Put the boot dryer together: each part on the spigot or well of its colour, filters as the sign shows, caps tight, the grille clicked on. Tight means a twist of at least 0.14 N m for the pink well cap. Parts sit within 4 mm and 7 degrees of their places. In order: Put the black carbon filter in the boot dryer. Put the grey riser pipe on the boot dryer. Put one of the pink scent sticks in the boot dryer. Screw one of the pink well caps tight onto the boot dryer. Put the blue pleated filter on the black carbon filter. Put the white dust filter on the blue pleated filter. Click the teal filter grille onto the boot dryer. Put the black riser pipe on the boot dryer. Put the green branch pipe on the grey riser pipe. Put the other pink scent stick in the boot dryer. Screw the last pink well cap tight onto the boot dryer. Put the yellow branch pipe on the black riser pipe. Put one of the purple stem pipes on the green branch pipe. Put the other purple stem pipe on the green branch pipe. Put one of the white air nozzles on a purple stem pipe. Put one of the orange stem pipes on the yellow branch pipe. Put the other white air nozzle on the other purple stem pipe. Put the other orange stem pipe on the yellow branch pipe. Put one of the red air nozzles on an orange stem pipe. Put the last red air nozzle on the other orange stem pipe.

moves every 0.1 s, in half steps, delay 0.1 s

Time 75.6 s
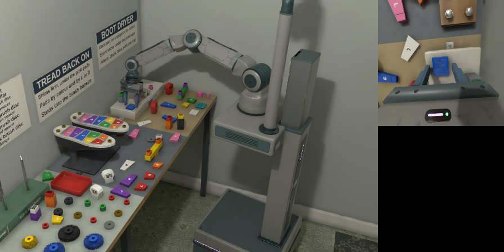C531 R429774756494599486407500536055e512681755

R500458500527498489500
R500494500
R502520502504500497500
R500520502
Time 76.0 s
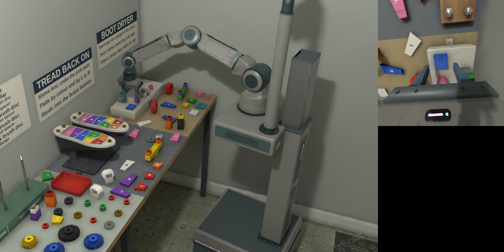C531 R429768756500600500406500535061e509674749

hold
R500502498
hold
hold
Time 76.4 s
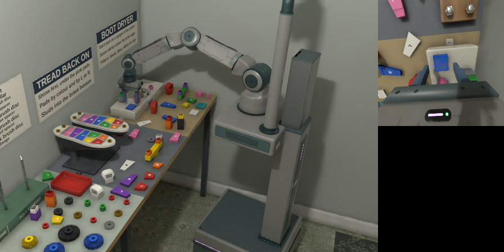C531 R429770756500600500406500535061e509676748

hold
R500516500500500500491
R502532500
R502542500
R500534500
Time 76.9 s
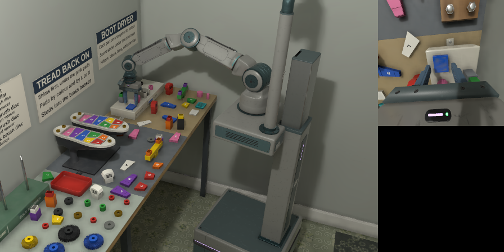C531 R429773756500600500406500535052e508677749

R500520500
hold
hold
R502500500500502500484
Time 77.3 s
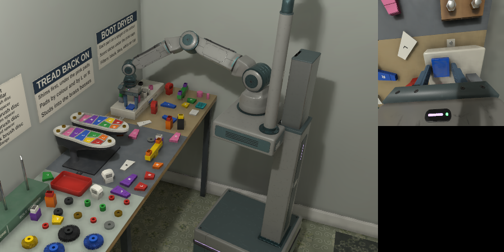C531 R429778756500600500406500535052e507680749

hold
hold
hold
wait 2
R500478500
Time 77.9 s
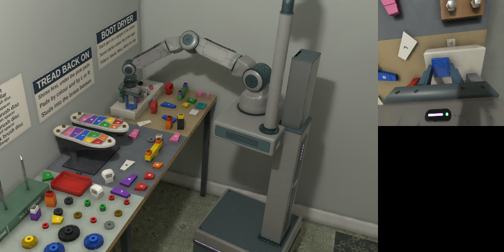C531 R429778756500600500407500536041e508680749

R500454502
R504432511
R511430527
R519440554
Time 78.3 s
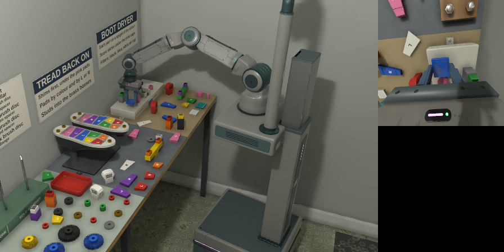C531 R430768758500600500407500536041e509675749

R529458576500498500500
R539476595
R540484601
R540490601e534510543
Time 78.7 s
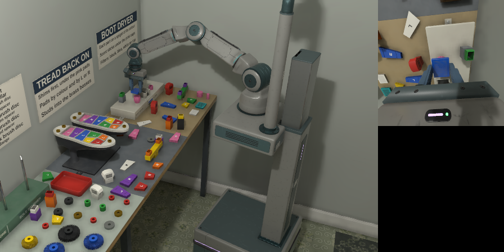C531 R436761773500600500407500535041e515670754

R539494595e531516541
R532504580
R524516557
R511526531
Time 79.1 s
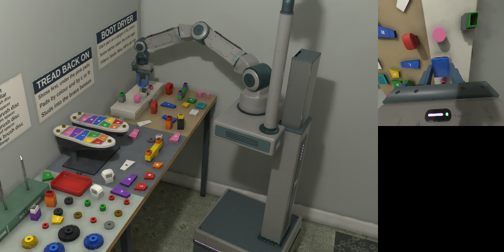C531 R443760791500600499407500536041e521673762

R504532511
R500528500
R500518498
R500510500
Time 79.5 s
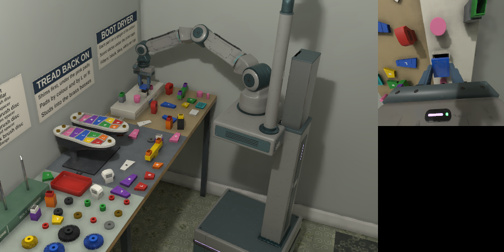C531 R444766794500600500406500535041e521677764

R500506500
R500504500
hold
hold
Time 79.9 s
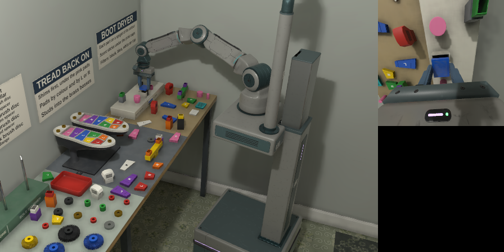C531 R444767794500600500406500535041e521678764

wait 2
R498504498
R497510496
R497512496
R498510500
R500512500
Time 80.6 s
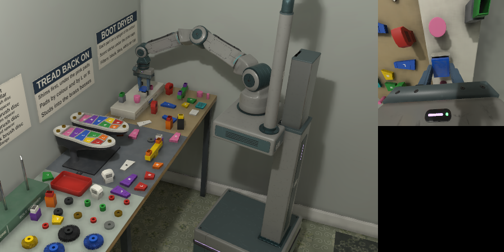C531 R444769793500600500406500535041e520679764

R500514500
hold
hold
R500500500
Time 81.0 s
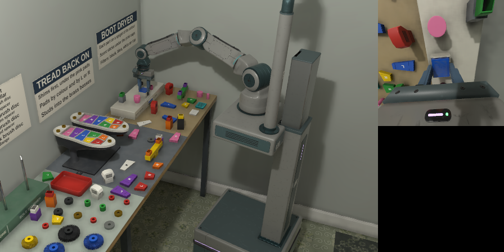C531 R444771793500600500406500535041e520680764

hold
R500502500
R500512500
R500522500
R500526500
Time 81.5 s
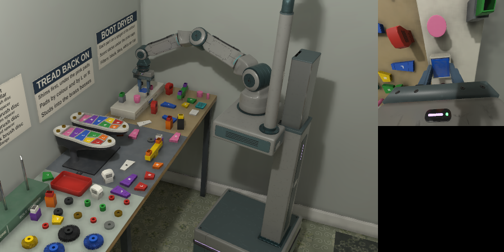C531 R444773793500600500406500535041e520681764

R500520500
hold
hold
R500502500
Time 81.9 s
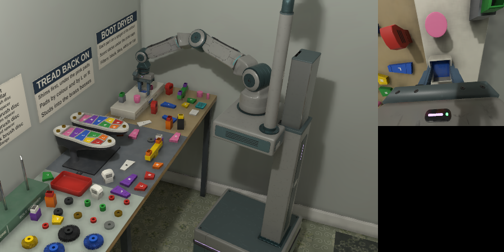C531 R444776793500600500406500535041e519683764

hold
R500502500500500500510
hold
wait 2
R500496500
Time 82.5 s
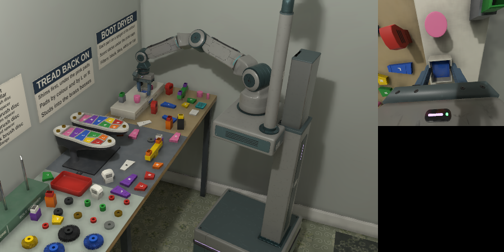C531 R444776793500600500406500535051e519684764

R500476500
R504454497
R519442493
R540448485500500500510
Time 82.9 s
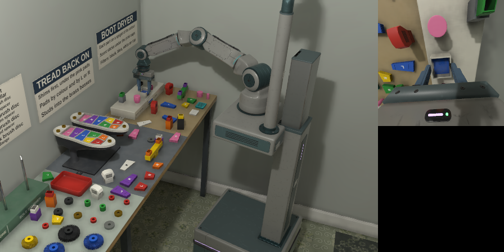C531 R444770793500600500406500535051e520680764

R569464476
R592480466500502500500
R607492461e577414511
R611496461
